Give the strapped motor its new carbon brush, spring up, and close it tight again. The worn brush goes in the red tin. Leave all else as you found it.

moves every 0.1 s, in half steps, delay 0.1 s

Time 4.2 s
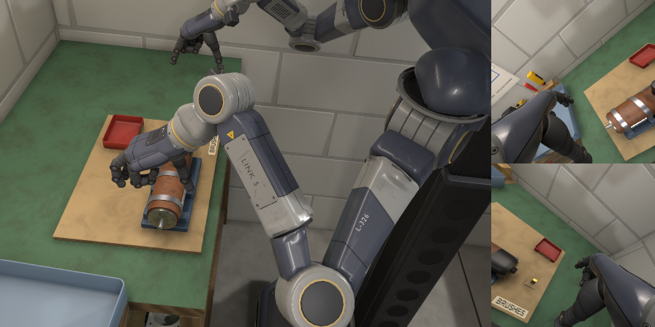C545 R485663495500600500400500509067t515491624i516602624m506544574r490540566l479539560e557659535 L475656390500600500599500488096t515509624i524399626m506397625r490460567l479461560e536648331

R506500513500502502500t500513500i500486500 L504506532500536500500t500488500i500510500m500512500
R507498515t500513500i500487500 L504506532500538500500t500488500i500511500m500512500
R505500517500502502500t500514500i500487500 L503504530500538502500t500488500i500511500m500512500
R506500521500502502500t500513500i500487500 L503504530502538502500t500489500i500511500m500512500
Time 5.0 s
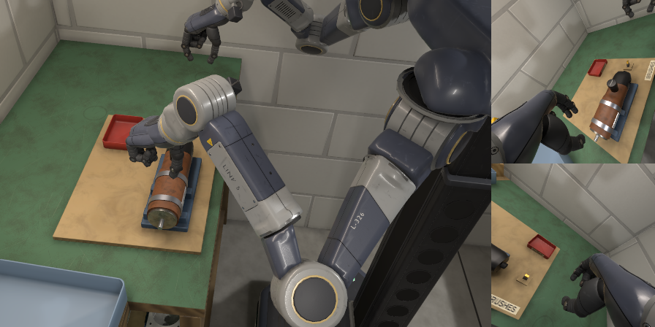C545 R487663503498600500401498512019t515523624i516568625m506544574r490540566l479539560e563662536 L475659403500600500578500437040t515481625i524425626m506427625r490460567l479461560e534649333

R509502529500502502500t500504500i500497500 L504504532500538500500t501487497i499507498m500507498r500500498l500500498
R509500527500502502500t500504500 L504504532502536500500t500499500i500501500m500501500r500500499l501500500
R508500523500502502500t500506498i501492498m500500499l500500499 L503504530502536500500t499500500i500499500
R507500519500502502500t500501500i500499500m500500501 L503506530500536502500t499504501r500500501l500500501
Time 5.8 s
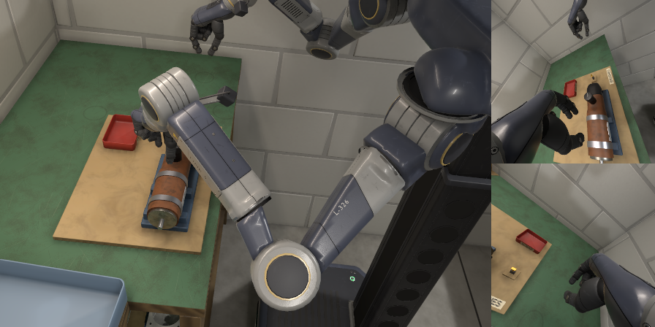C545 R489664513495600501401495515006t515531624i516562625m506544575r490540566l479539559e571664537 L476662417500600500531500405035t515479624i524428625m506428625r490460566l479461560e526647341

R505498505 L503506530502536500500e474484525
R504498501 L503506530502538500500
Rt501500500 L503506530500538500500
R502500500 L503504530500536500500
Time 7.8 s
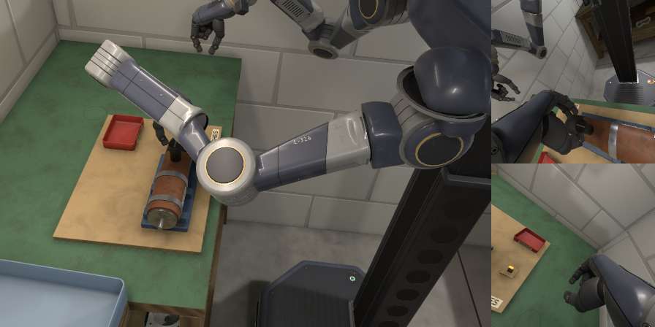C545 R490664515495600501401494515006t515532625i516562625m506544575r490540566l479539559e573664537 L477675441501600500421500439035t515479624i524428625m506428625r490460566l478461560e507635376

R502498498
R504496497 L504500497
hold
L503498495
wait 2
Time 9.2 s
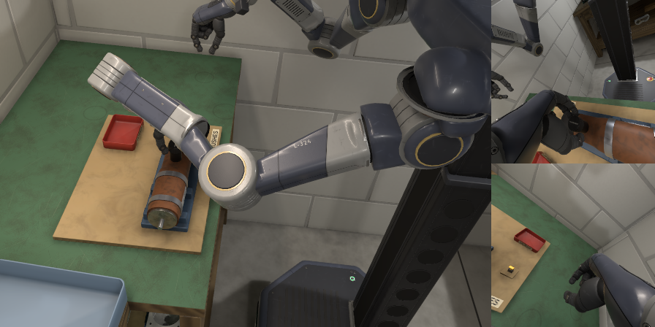C545 R490664515495600501401494515006t515532625i516562625m506544575r490540566l479539559e573664537 L477681441500600500421500439035t515479624i524428625m506428625r490460566l478461560e508638376

Lt500492500i500508500m500508500
Lt501491499i500503500m500504499r500500499l500500499
Lt500498500i500502500m500502500r499500500l501500500
Lt500496499i500502499m500503499
Lt501485496i499509498m500509497r500500498l500499498
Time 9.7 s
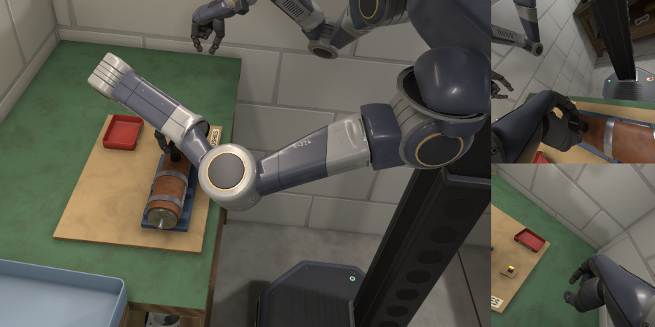C545 R490664515495600501401495515006t515532625i516562625m506544575r490540566l479539559e573664537 L477681441500600500421500439024t515473624i524434625m506433625r490460566l479461560e508638376

Lt503474491i498514496m500514495r500500497l500500497
Lt503470489i498515496m500515494l501500497
Lr500500497l501499498
L502498498502494500500t503470488r500500497l501499498
L502498498502482500500i498514495l500500498
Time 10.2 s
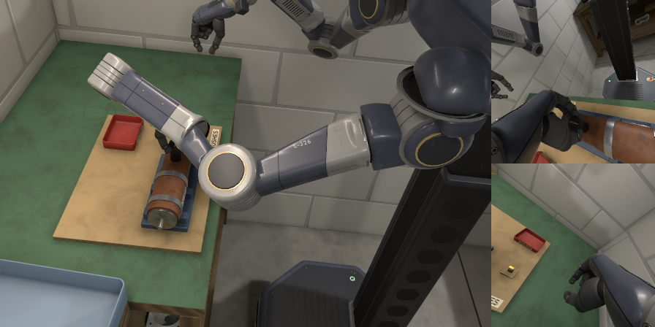C545 R490664515495600501401495515006t515532625i516562625m506544575r490540566l479539559e573664537 L477681441500600500421500439021t515471624i524435625m506435625r490460562l479460556e508638376

L502498498500446502500m499515494r500500497l500500498e516524451
L502500500498412502500
L502500500500394502500r500499497l500499498
L498498500502390502500t511471489i497512496m499517493l500499498e551550430
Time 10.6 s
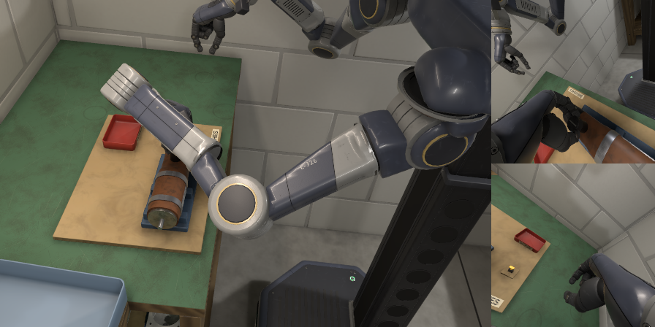C545 R490664515494600501401494515006t515532625i516562625m506544575r490540566l479539559e573664537 L478681441500600499467499406020t508470623i525437624m507434625r490460559l479460553e515647362

L498498500502392500500
R500500500 L498498500500394500500t511471489i497513496r500499498l500499498
L502500500500394500500
L504500499500396502500t504470488m499514494r500499499
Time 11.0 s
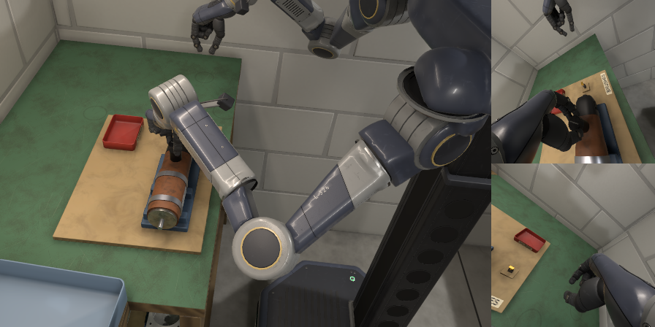C545 R490664515495600501401495515006t515532625i516562625m506544575r490540566l479539559e572664537 L477681441500600499535499406021t517471624i525435625m506436625r490459557l478459551e522653354

L504500499500396500500
L502500500500392500500e492516546
L502500500500390500500
L500500500498390500500
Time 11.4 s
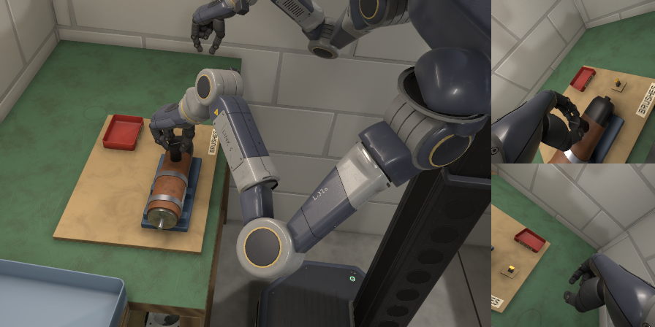C545 R490664515495600501401494515006t515532625i516562625m506544575r490540566l479539559e572664537 L477681441500600500592500460020t517471624i524435625m506436625r490458556l478458551e524659359

L500500500498390500500e470492597
L500500500498392500500t501475491i497513496m500511495r500499500
L500498500498422500500t501489497i499505498m500505498
L500498498498464498500t501500500i500499500m500499500r500501500
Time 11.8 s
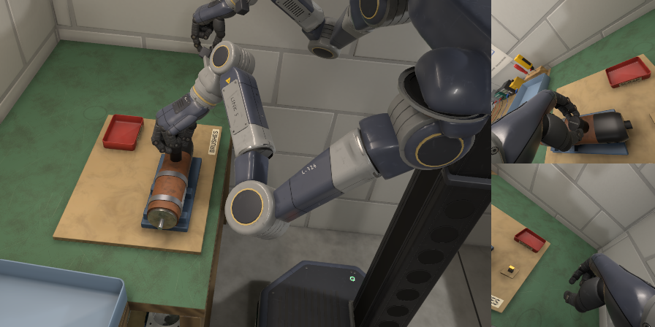C545 R490664515495600501401494515006t515532625i516562625m506544575r490540566l479539559e572664537 L477681441500600501593500536021t516471624i524436625m505436625r490458556l478458551e520659377

L501498496498522498500t502501500i501498500m500498500r500501500e499496480
L501498496498576498500t502502500i500496500m500497500
L502500498498604498500t501503500i500495500m500496500e518506407
L504500497500612498500t499503500m500496500r500500503l501502502
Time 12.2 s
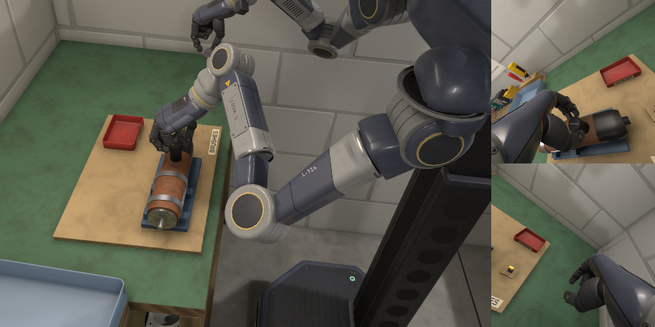C545 R490664515495600501401494515006t515532625i516562625m506544575r490540566l479539559e572664537 L477681441500600499600500508027t518475625i524433625m505433625r490458556l478458551e520659375

L504500497500612498500t498502499r500501504l501502505e523496413
L504500497500612500500t498501500m501499500l500501504
L502500498502608500500t498500500r500501506l500501503
L502500498502604500500t499499500
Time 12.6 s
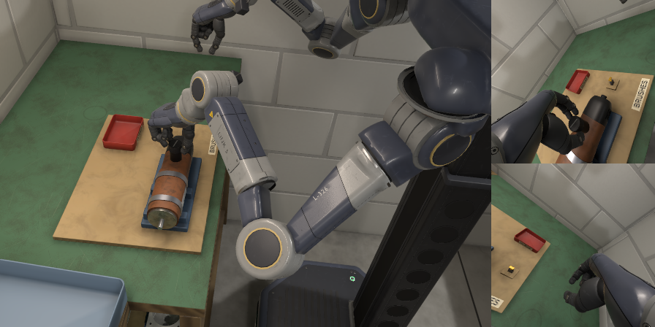C545 R490664515494600501401494515006t515532625i516562625m506544575r490540566l479539559e572664537 L477681441500600499573499432033t516478624i524430625m506430625r490459560l478460555e524658357

L502500498502602500500r500500504l500500502
L502498498502602498500l500500502
L502498498500604498500r500500502
L502498500502608500500l501500502
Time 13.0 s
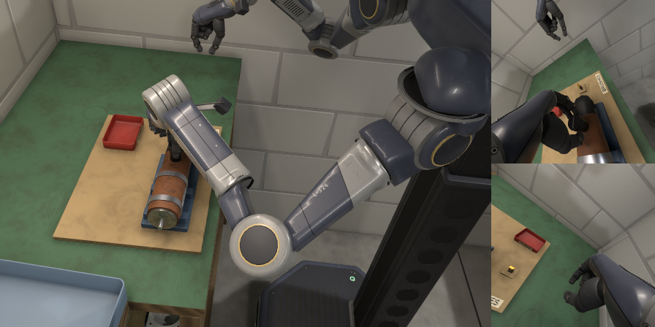C545 R490664515495600501401494515006t515532625i516562625m506544575r490540566l479539559e572664537 L477681441499600499506499400032t515477624i524430625m506430625r490460565l478461557e521652354

L502498502502610498500
L502498502500610500500l500500502e446438585
L502496500502592500500t500496500i499504500m500505500l500500501
L502496498502554500500
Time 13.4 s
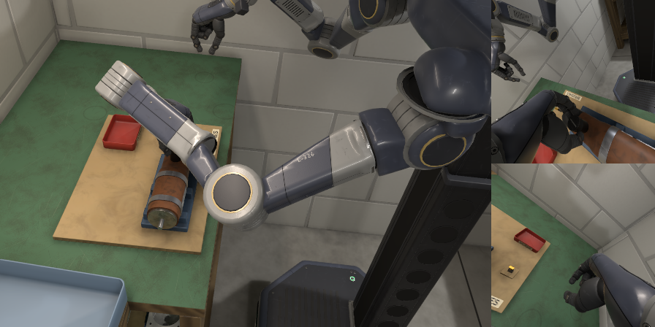C545 R490664515495600501401495515006t515532625i516562625m506544575r490540566l479539559e572664537 L477681441499600500432500427032t515477624i524430625m506430625r491460566l479461559e510641368

L504498497500520500500t500496500i500504500m500505500
L504498497498498500500t500501500i500504500m500503500
L502500498498470500500t500491498i500504499m500505498r500500499l500500499
L501502496500430502500t502478494i499509498m499509496r500500497l500500497
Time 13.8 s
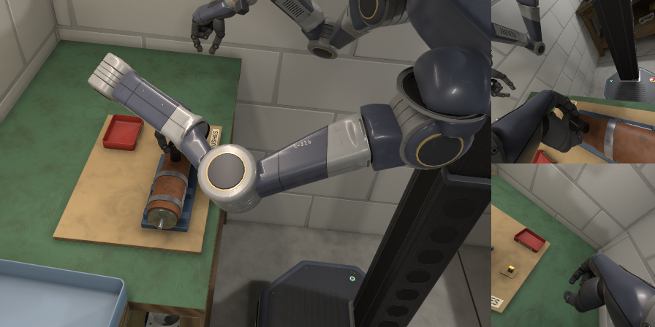C545 R490664515495600501401494515006t515532625i516562625m506544575r490540566l479539559e572664537 L477681441500600500424500435026t515475624i524434625m506434626r491460566l479461559e508637374

L501500496500402502500t504468489i498512496m499514494l501500497e540546416
L501498496500392500500t504471489i498512496m499514494r500500497
L504500497502392500500t504470488i498515495m500516493r500500497l501499498
L504500499502396502500t504471489l500500498
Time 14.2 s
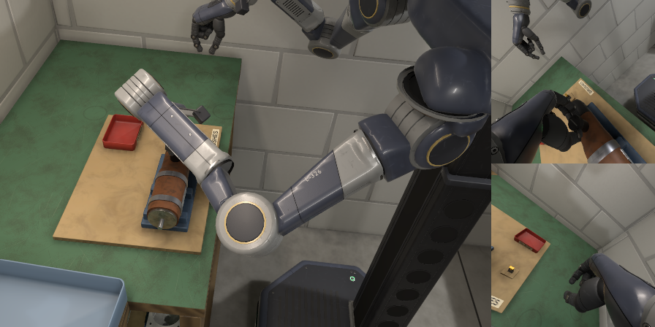C545 R490664515495600501401494515006t515532625i516562625m506544575r490540566l479539559e573664537 L477681441500600499486499401021t515471624i524434625m506435625r491460563l479461556e515646359

L502500502500398500500i497516495r499500497l500500498e542548483
L502500500500396500500t504472489i497515495r499500497l500500498
L502498500500394500500t504474490i497513496m499515494l500499498
L502500500500394500500t505475491i498512496m499514494r500499497l500499498
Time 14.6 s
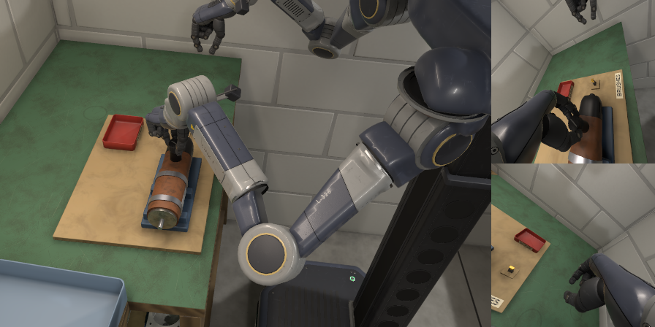C545 R490664515495600501401495515006t515532625i516562625m506544575r490540566l479539559e572664537 L477681441500600500567500426021t514471624i524435625m506435625r490460559l479460553e525658355

L500500500498392500500t505476492m499514495l500499498
L500498500498390500500m500513495
L500500500498390500500t504476492i498511497r500499499l500499499e467490581
L500500498498390500500t504477492m500512495
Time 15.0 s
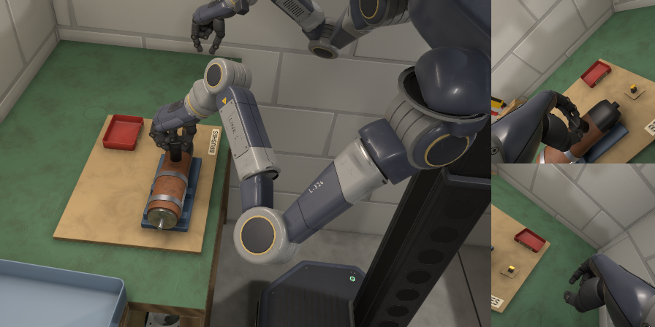C545 R490664515495600501401494515006t515532625i516562625m506544575r490540566l479539559e572664537 L477681441501600500599499487022t515472624i524435625m506435625r490459557l478459551e524660365

L502498500498404502500i498510497r500499499e476484585
L502498500498444500500t504478493i498509497m499511496r500499499
Lt504479493m499510496
Lr499499499
